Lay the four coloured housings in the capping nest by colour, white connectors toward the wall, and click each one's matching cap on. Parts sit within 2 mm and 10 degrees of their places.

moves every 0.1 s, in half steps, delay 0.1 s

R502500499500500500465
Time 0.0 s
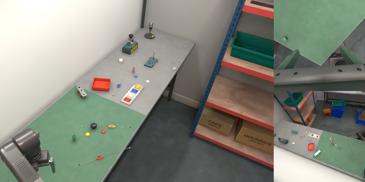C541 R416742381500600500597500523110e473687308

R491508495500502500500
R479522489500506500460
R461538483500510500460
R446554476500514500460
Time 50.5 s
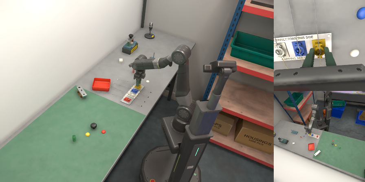C541 R529800612500600500546500589026e587690561

R502524499
R502518499
R502510499
hold
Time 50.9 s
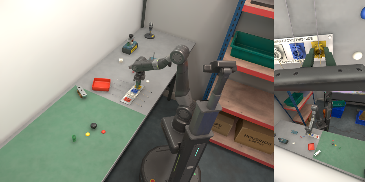C541 R529804612500600500546500589026e585691562

hold
hold
R502500499500500500514
hold
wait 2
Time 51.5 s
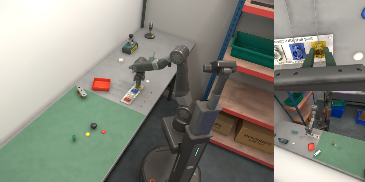C541 R529804612500600500546500589039e585691562

hold
hold
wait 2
R502476499
R501452504
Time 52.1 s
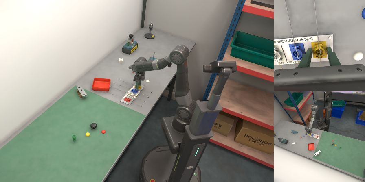C541 R529803612500600500546500589040e586690562

R499436526
R496434551
R492452578
R489476597
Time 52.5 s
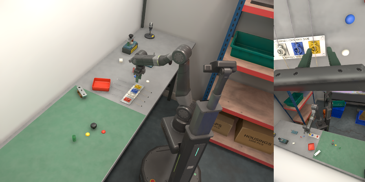C541 R528791620500600500546500589040e588690562

R488498606
R489510603
R490526585
R493538565
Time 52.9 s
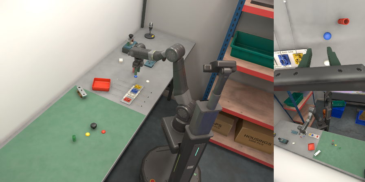C541 R525791642500600500546500589040e580695574

R497540536
R501534513
R502520499
hold
